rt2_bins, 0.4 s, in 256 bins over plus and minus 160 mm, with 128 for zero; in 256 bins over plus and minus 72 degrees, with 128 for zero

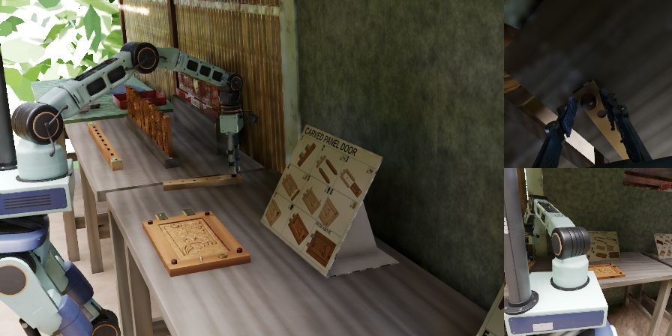R 609 326 57, -1 0 -100, -37 -93 0, 46. Base. Camera 235 -1980 686, 18 95 -26, 98 -20 -5

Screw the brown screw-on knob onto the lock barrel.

0 128 128 125 128 128 128 216 128 128 128
